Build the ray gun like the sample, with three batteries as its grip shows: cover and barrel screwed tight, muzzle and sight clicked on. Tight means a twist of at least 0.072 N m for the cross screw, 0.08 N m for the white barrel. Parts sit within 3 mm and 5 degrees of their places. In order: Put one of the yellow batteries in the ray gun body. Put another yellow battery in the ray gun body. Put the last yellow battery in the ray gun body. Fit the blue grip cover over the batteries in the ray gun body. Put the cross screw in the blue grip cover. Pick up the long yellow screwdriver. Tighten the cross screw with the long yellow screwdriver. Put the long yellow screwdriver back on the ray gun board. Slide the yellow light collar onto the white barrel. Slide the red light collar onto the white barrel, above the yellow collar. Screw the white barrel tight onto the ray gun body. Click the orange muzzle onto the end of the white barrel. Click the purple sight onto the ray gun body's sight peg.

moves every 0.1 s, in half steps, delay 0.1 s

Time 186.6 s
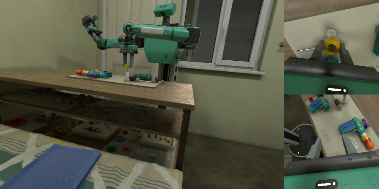C513 R416472562561570463447502415054e391470668 L475513492500600500420500560041e569460494

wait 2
L500508496
L501518493
L502530495
L501536497
L503542501
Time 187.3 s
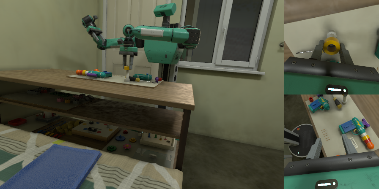C513 R416472562561570463447502415054e391470667 L475518491500600500420500560041e568463494

L503542501e495516503
L503538501
L501530502
L503526501
L503518501
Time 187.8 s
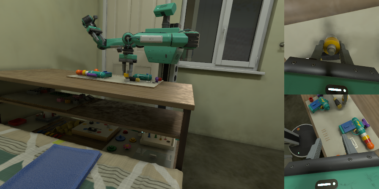C513 R416472562561570463447502415054e391469668 L475528491500600500420500560041e568467495

L503508501
hold
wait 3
L504500500
hold
hold
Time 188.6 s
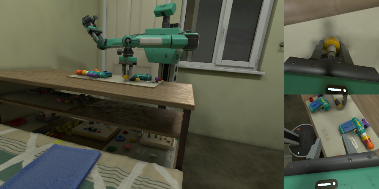C513 R416472562561570463447502415054e391469668 L475530491500600500420500560041e568468495

hold
L502500499500500500511
hold
L503500501
hold
L504488503
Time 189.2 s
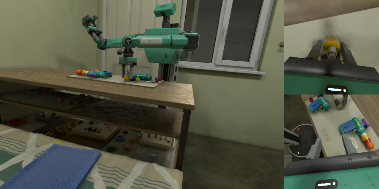C513 R416472562561570463447502415054e391469668 L475530491500600500420500560052e568468495

L506474503
L520462512
L541458530
L565464549
L585478566e574492486
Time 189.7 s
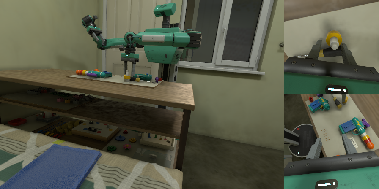C513 R416472562561570463447502415054e391469668 L481523495500600500420500560052e576465493

L596492574e578494488
L599498576
L597498576
L598498577
L599496576
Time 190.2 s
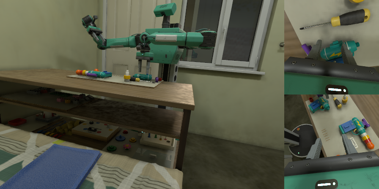C513 R416472562561570463447502415054e391469668 L505521514500600499420500560052e598464491

L598496575e568496505
L591500569
L580508562
L561516547
L536522529
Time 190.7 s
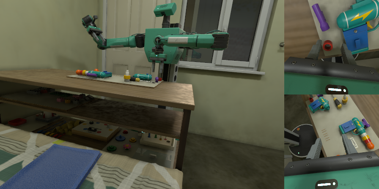C513 R416472562561570463447502415054e391469668 L528522531500600499420500560052e613465492

L516520512
L506510503
hold
hold
L501510502
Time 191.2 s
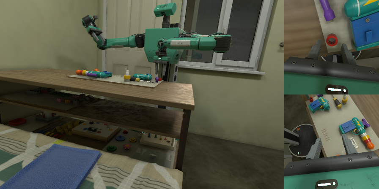C513 R416472562561570463447502415054e391469668 L531525534500600500420500560052e614467493

L501524502
L501532502
L503534501
L504530503
L503524501500500500495
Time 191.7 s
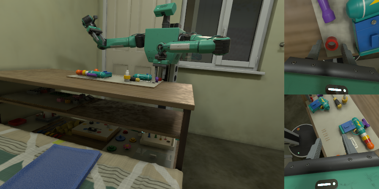C513 R416472562561570463447502415054e391469668 L531533534500600500420500560052e614471493

L501512502
L501504502501500502495
hold
L503498501500500500495
hold
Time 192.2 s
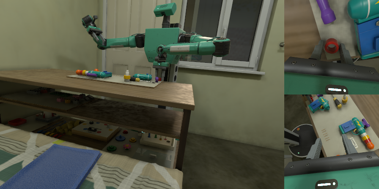C513 R416472562561570463447502415054e391469668 L531535534500600500420500560037e615473493

L502498499500500500495
hold
L501498502498500501495
hold
L501496502500500500500
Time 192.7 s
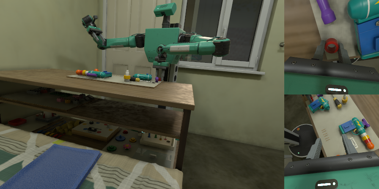C513 R416472562561570463447502415054e391469668 L531535534500600500420500560034e614473493

L502482499
L495464496
L479446482e480466492
L459438465e469460489
L433446447e451470490
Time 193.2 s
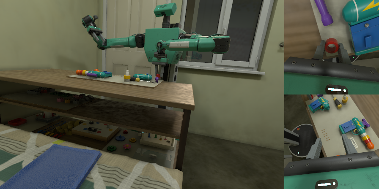C513 R416472562561570463447502415054e391469668 L526524530500600500420500560034e611466492

L415460434e436482491
L404466426e426482492
L404468426e423482496
L406468425e427480498
L405468424
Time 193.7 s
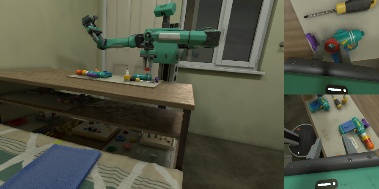C513 R416472562561570463447502415054e391469668 L502515511501600501420500560034e592461490

L405468424
L409472426
L416480431
L429494443
L456514464
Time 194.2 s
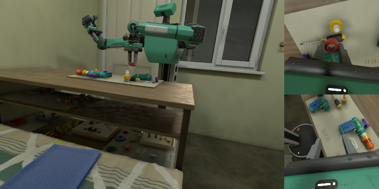C513 R416472562561570463447502415054e391469668 L478509493501600501420500560034e571458493

L482526483
L498520492
L501506497
hold
hold
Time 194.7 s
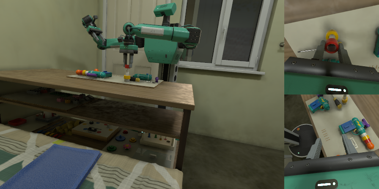C513 R416472562561570463447502415054e391469668 L475513491500600500420500560034e568460494

L503508501e498498501
L503520501
L503528501
L501534502
L503534501
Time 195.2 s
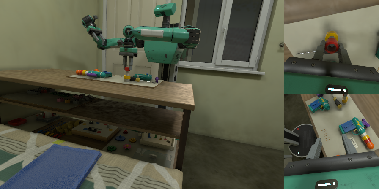C513 R416472562561570463447502415054e391469668 L475519491500600500420500560034e568462494

L503530501
L503522501
L503514501
L503506501
hold
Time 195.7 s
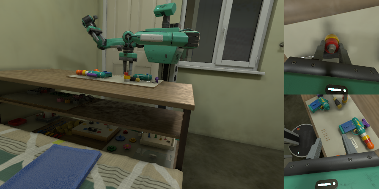C513 R416472562561570463447502415054e391469668 L475524491500600500420500560034e568465495

hold
L503500501500500500512
hold
hold
hold
R504498500498498501476 L503494501
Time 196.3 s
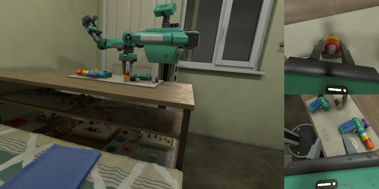C513 R416472562561570463447502415054e391469668 L475525491500600500420500560046e568465495

R513504491497492506500 L503482501
R525512478495484512500 L506464499
R541522458491472521500 L527446495
R553532442485460528500 L552440491e545470487
R567538430480450535500 L585450485e579476483
